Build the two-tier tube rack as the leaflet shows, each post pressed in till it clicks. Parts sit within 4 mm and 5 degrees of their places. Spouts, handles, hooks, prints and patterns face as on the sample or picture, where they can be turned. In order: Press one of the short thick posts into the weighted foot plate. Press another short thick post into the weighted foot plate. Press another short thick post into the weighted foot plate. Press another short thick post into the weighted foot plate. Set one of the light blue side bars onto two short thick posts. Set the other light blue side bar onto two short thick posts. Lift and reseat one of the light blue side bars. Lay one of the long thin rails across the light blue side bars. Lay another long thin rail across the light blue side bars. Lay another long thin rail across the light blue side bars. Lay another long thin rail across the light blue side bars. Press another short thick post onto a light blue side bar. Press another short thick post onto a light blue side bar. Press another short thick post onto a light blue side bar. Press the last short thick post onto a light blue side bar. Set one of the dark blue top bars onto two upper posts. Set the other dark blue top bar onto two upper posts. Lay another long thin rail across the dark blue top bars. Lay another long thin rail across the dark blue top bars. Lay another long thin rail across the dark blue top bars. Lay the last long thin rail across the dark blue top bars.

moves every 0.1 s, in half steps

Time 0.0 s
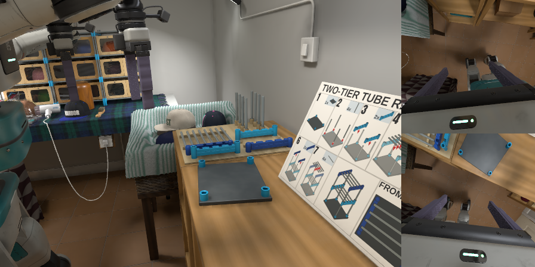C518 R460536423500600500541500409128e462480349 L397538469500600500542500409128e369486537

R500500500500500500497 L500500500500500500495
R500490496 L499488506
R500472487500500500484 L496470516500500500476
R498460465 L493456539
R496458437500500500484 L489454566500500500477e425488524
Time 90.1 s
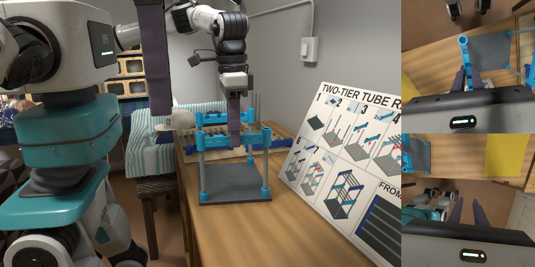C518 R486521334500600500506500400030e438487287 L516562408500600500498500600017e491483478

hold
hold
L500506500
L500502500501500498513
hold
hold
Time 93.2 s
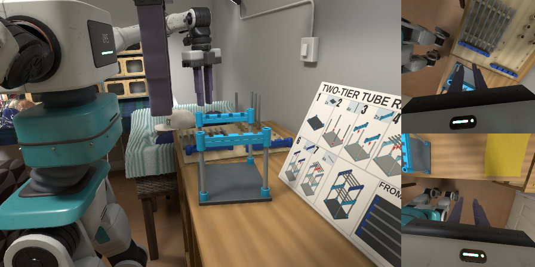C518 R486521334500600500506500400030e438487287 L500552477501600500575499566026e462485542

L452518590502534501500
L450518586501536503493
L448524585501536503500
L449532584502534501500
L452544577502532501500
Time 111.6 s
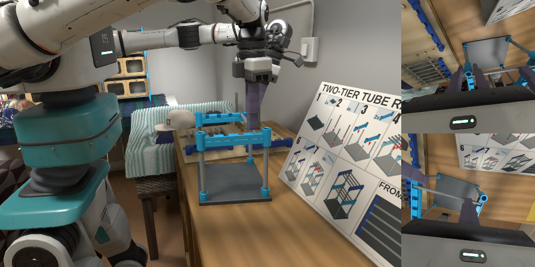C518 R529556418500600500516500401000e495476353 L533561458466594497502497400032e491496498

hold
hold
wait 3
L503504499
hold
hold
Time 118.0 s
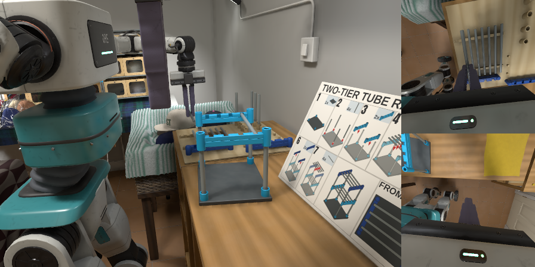C518 R486519334500600500506500400000e438486287 L486568514501600500599499516008e425499559

L535410455500504500500e561464487
L549426442
L558446429499504502500
L564466418499504502500
L565482412500504500500
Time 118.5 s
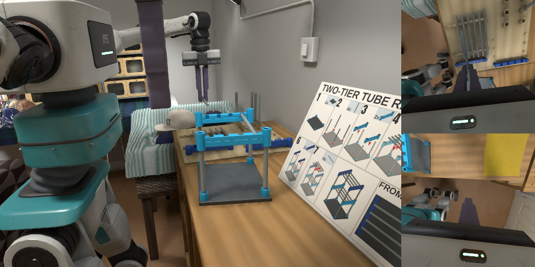C518 R486519334500600500506500400000e439486287 L501553495499600500599501512008e448489552

L560488408499504497500
L553488404499506497500e583474438
L546488400498506499500
L541488397498504499500
L533490395498504499500
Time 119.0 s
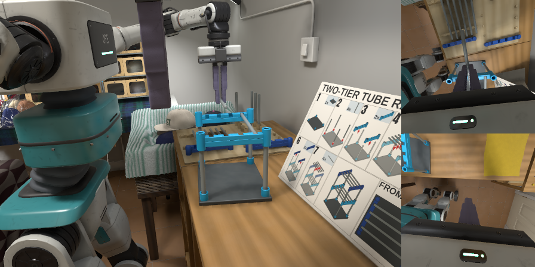C518 R486520334500600500506500400000e439486287 L513550471499600500600501508008e471483533

L525490393498506499500
L521490393
L519492392499504497500e545484411
L515504395500506500500
L513516407
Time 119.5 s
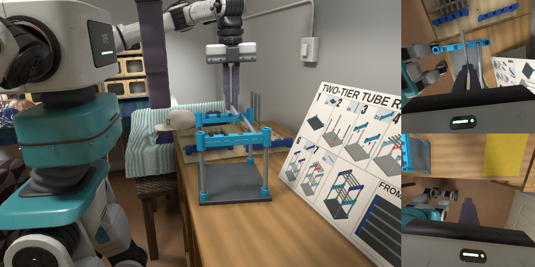C518 R486519334500600500506500400000e439486287 L519548442499600500600501503008e486481509

L508530438498502499500
L504534471
L502522492
hold
L500502500
hold
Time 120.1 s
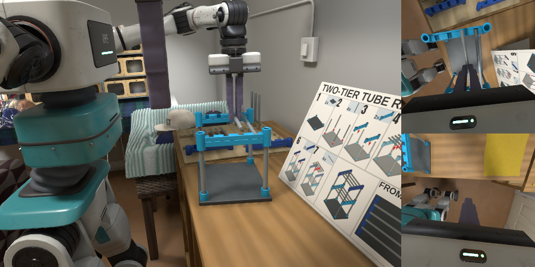C518 R486520334500600500506500400000e438486287 L520554433499600500600501502008e489484501

hold
L500506500
L500512500
L500516500
L502516501
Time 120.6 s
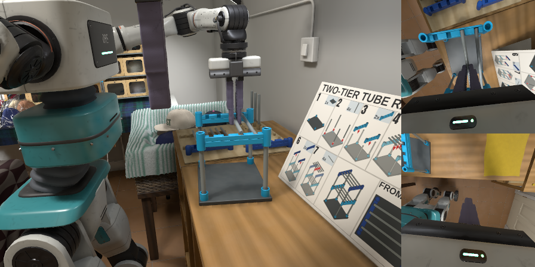C518 R486520334500600500506500400000e438486287 L520557433499600500600501502008e489485501

L502516501
L500514500
hold
hold
hold
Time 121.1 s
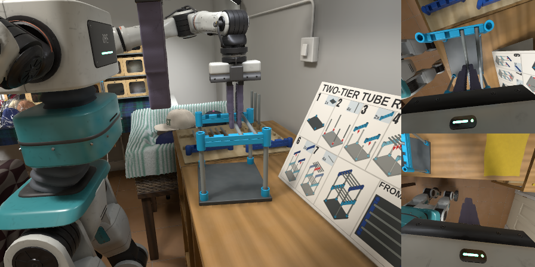C518 R486520334500600500506500400000e438486287 L520559433499600500600501502008e489486501

L500482500
L500462500
L500446500
L500438500
L500446500
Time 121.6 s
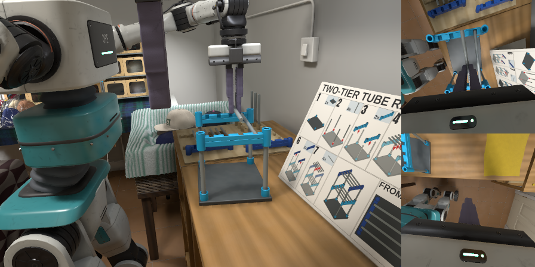C518 R486520334500600500506500400000e438486287 L520548433500600499600500502008e488481501

L500462500
L500480500
hold
hold
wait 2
L498524499
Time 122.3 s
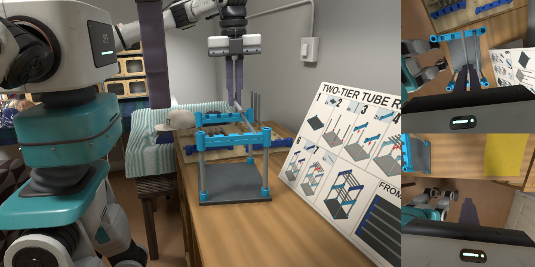C518 R486520334500600500506500400000e438486287 L520543433499600500600501502008e488479501

L500546500
L502552501
L500544500
L500526500
hold
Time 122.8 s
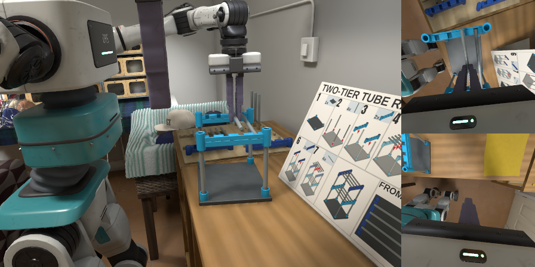C518 R486520334500600500506500400000e438486287 L520554433499600500600501502008e489484501

hold
hold
L500504500
L497508501
L497514501
L500516500
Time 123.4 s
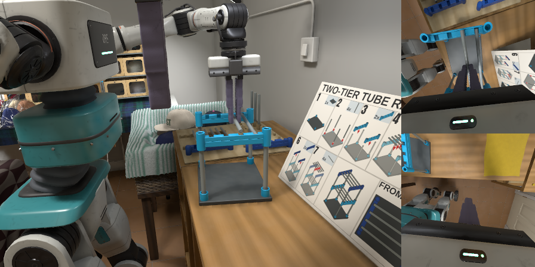C518 R486520334500600500506500400000e438486287 L520555433499600500600501502008e489485502

L500516500
L500512500
L500508500
hold
hold
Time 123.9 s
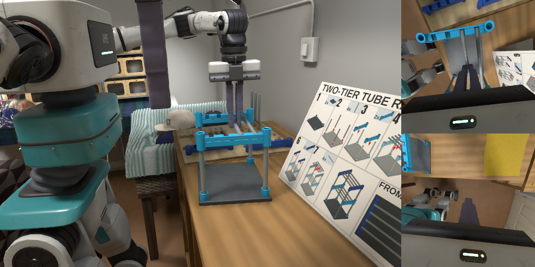C518 R486520334500600500506500400000e438486287 L520559433499600500600501502008e489487502

hold
L500482500e497486501
L500462500e495476502
L500446500e494470499
L499438502
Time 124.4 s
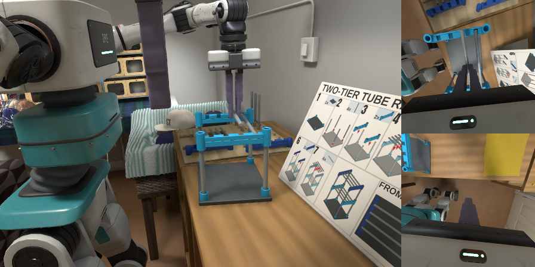C518 R486520334500600500506500400000e438486287 L520552433500600500600500502008e488482502

L500446500
L500462500
L500480500
hold
hold
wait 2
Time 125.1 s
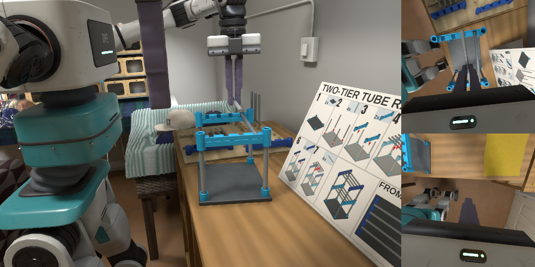C518 R486520334500600500506500400000e438486287 L520543433499600500600501502008e488478501

L500524500
L500546500
L500552500
L500544500
L500526500
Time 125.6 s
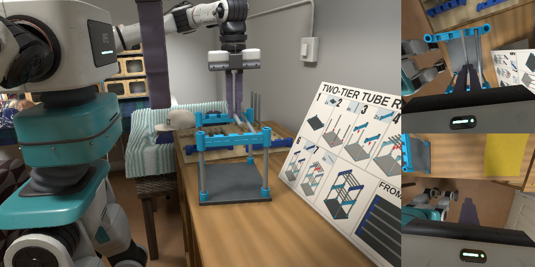C518 R486520334500600500506500400000e438486287 L520553433499600500600501502008e489483501

L500508500
hold
hold
L500506500
L502512501
L502516501
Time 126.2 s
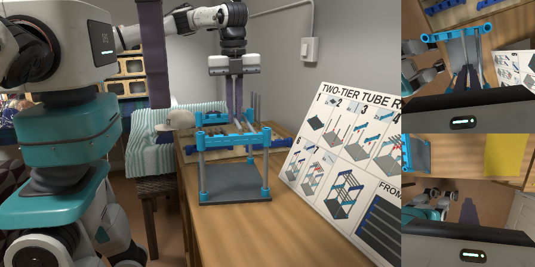C518 R486520334500600500506500400000e438486287 L520555433499600500600501502008e489484502

L502516501
L500516500
L500514500
hold
hold
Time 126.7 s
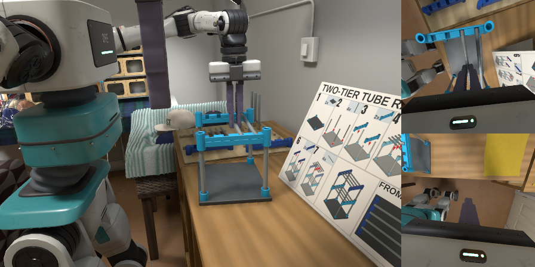C518 R486520334500600500506500400000e438486287 L520559433499600500600501502008e489486502

hold
L498506499
L500512500
L500510500
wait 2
L500506500
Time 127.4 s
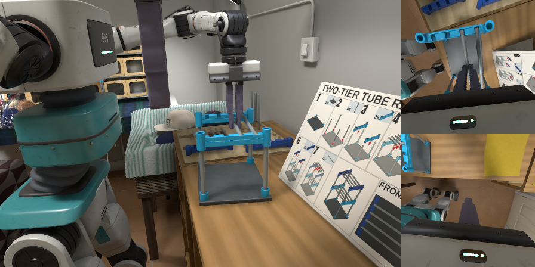C518 R485519334500600500506500400000e438486287 L520559433500600500600500502008e489486502

L500502500499500502511
hold
hold
hold
hold
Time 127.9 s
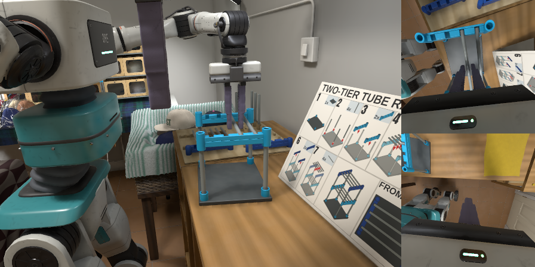C518 R486520334500600500506500400000e438486287 L520560433499600499600501502019e489487502

hold
L499476502500500500496
L497452505
L491434525
L483434550500498500500
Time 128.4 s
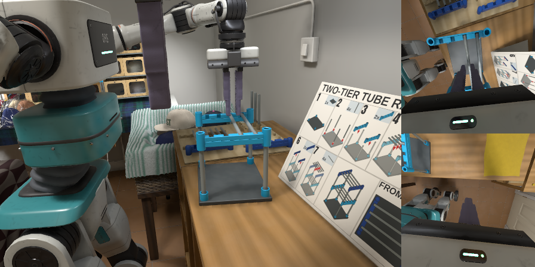C518 R486520334500600500506500400000e438486287 L519549437499600499600501503015e488482504

L473460576500496500500
L467494596502496501500e458492587
L466520602502496501500
L465532599502496501500
L464538598502496501500
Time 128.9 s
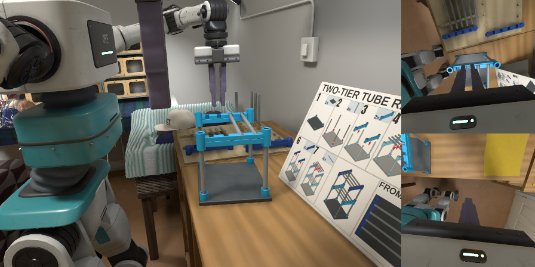C518 R486520334500600500506500400000e438487287 L511549460500600500600500506015e476482527

L464540597502494501500
L466540598
L466540598501496503500
L466540598502496501500e421524562
L466540598500496500500e417520553
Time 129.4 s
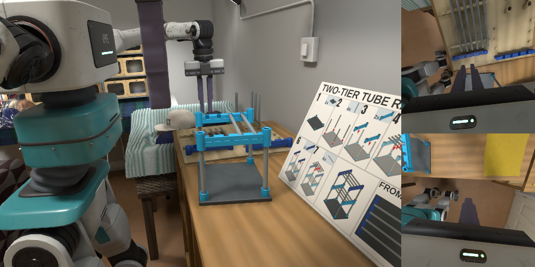C518 R486520334500600500506500400000e438487287 L500561489500600500599500511015e457490547

L465540595500494500500
L466546593
L468554590502496501500
L471564584502496501500
L476574571
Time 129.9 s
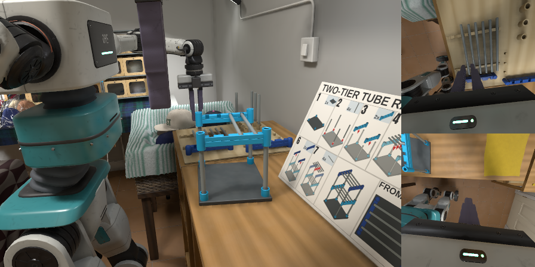C518 R486519334500600500506500400000e438487287 L492574512499600499599501515015e434498558

L483578554503498499500
L490566531
L495548513500498500500
L498524504
hold
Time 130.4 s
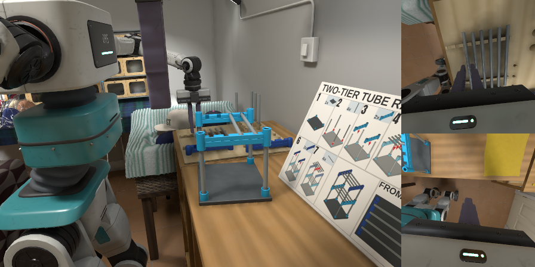C518 R486519334500600500506500400000e438486287 L490590520499600500599501516015e429501559

L500500500
hold
L500504500
L502518501
L502534501
L502540501501500498500
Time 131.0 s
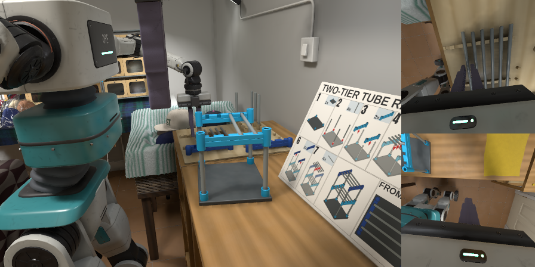C518 R486520334500600500506500400000e438486287 L490595520499600500599501516015e430502558

L500536500
L501520498
hold
L500500500
L499500502500500500485
hold
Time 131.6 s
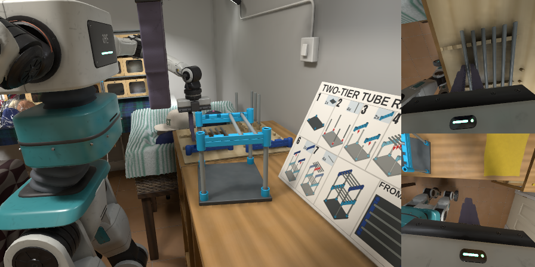C518 R486520334500600500506500400000e438486287 L490598520500600500599500516015e431503558

L500500500
hold
hold
hold
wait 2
L500478500
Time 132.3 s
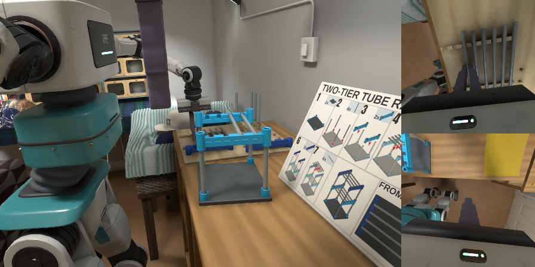C518 R486520334500600500506500400000e438486287 L490598520500600500599500516008e432503558

L501452498
L501426494
L503412486
Re498500499 L506404476e505478498
L507404465499502502500
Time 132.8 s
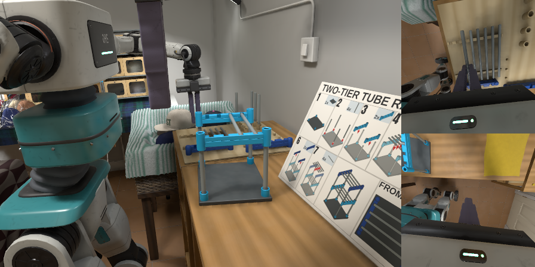C518 R486519334500600500506500400000e438486287 L491578517501600500599499516008e429499559

L513410450
L515418438501502503500
L518428428502504501500
L521438418500504500500
L523450410497504501500e576458463
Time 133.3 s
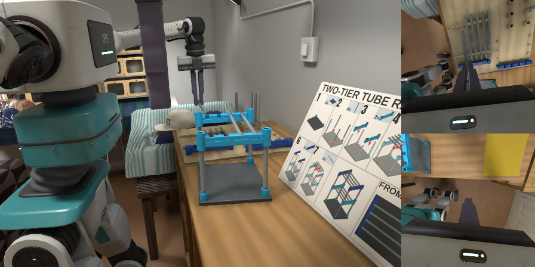C518 R486520334500600500506500400000e438486287 L496555497500600501599500513008e444492554

L523460406499504502500e580460456
L525468402500504500500e582470448
L524476400498506499500e580474438
L524482400498506499500e573472435
L524484400498504499500
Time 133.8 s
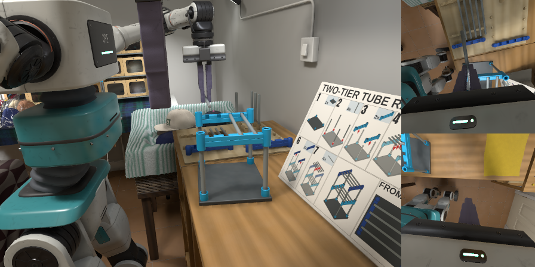C518 R486519334500600500506500400000e438486287 L502548470500600501600500508008e466482538

L525484398498504499500
L525486398498504499500
L525490398498504499500
L526498400498506499500
L524516408e540500417
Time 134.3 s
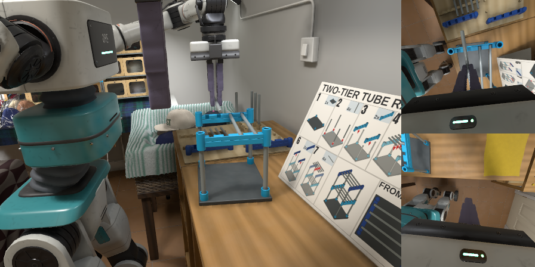C518 R486520334500600500506500400000e438486287 L509546442499600501600501504008e483479515

L520534420498504499500e530508430
L513540450
L506538480
L502524496
hold
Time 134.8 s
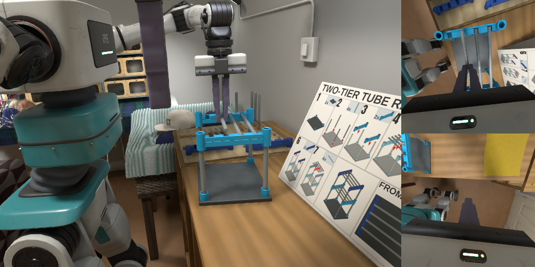C518 R486519334500600500506500400000e438486287 L511554433500600500600500502008e488482504

hold
hold
L501504503
L500508504
L498514504
L499516502
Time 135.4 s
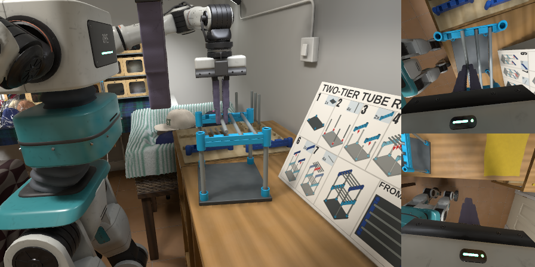C518 R486520334500600500506500400000e438486287 L511556433500600500600500502008e488483505

L500516500
L500512500
L500508500
hold
hold
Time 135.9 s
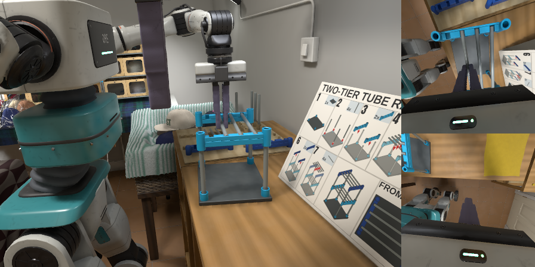C518 R486520334500600500506500400000e438486287 L511559433500600500600500502008e488484505

hold
L500506500
L500512500
hold
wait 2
L500506500
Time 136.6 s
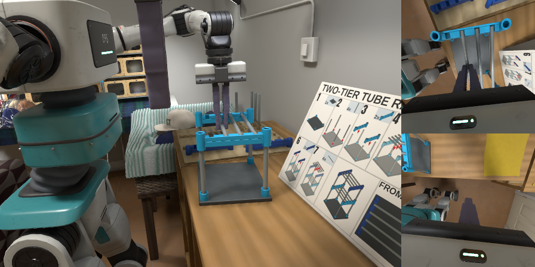C518 R485520334500600500506500400000e438486287 L511559433500600500600500503008e488485505

L500502500502500501511
hold
hold
hold
hold
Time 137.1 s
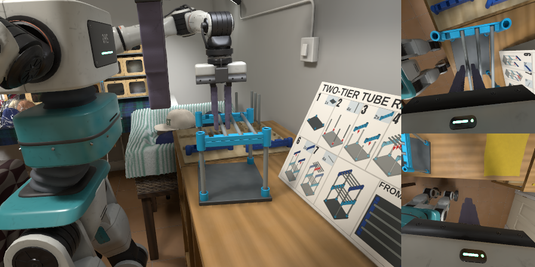C518 R486520334500600500506500400000e438486287 L511560433500600500600500502019e488485504

hold
hold
hold
L500476500500500500496
L498452504
L497436523
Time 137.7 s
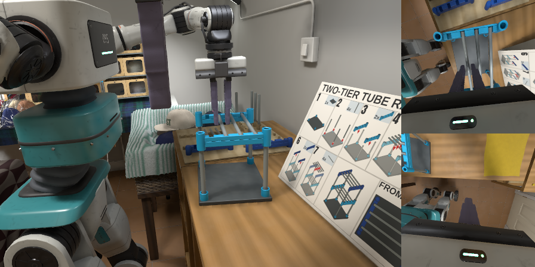C518 R486520334500600500506500400000e438486287 L511555434500600501600500503019e488482504

L493436548500498500500
L486460577500496500500
L482494597500496500500
L484518602499496502500e453512588
L484532602501496503500e450516582
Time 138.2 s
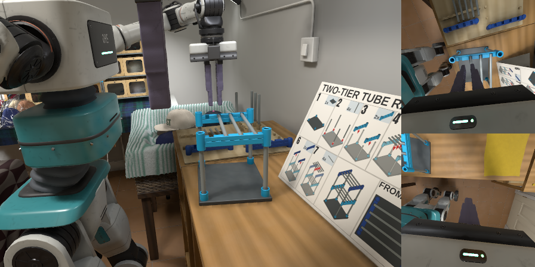C518 R486520334500600500506500400000e438486287 L508548455500600500600500506015e478480524

L483538600502496501500
L482540597502496501500
L482540597502494501500
L484540598
L484540598500496500500
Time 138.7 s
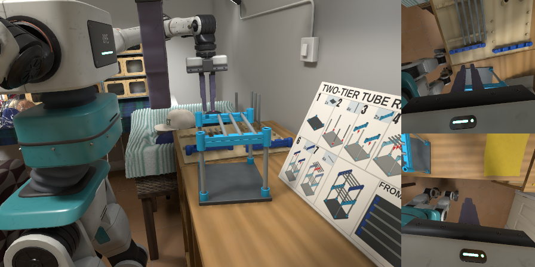C518 R486520334500600500506500400000e438486287 L503557479500600500600500510015e461488544

L484540598500494500500
L484542598
L483548595502496501500e429518535
L484556589502496501500
L488562582500496500500
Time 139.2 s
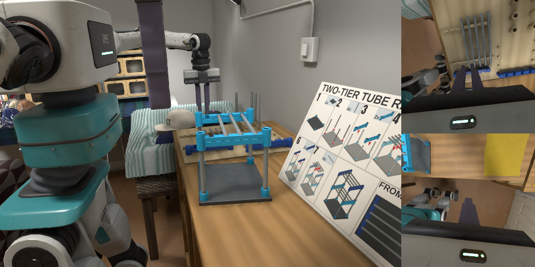C518 R486520334500600500506500400000e438487287 L499571508500600500599500514015e441495555

L488572569500496500500
L492576553
L495566531
L498548512
L501524503
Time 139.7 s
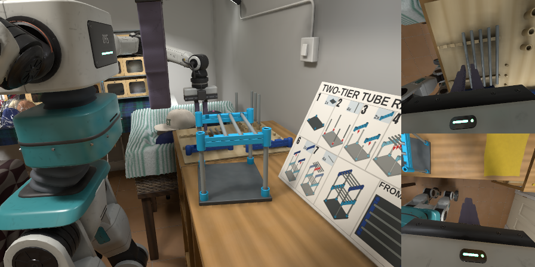C518 R486519334500600500506500400000e438486287 L496589520499600500599501515015e435500557

hold
hold
hold
L500518500503498499500
L500536500
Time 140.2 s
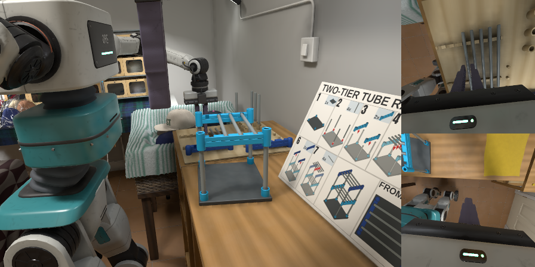C518 R486520334500600500506500400000e438486287 L497592520500600501599500516015e436501557

L500540500
L499534502
L498522499
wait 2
L500500500500500500485
hold
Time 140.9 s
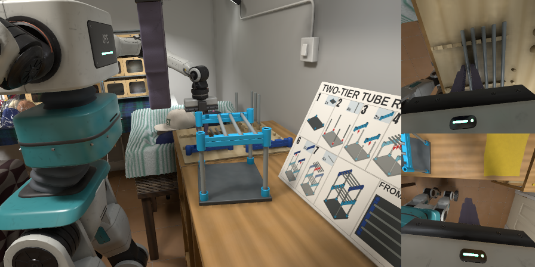C518 R486520334500600500506500400000e438486287 L496598520500600501599500516015e438503557

hold
hold
hold
hold
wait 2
L500478500
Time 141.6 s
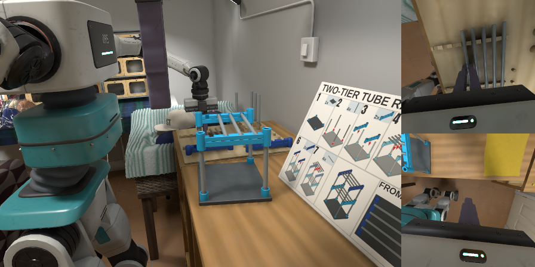C518 R486520334500600500506500400000e438486287 L496598520500600501599500516008e438503557

L500452500
L501428494
L500412487
L502406476e498476499
L503406465500502500500e508472498
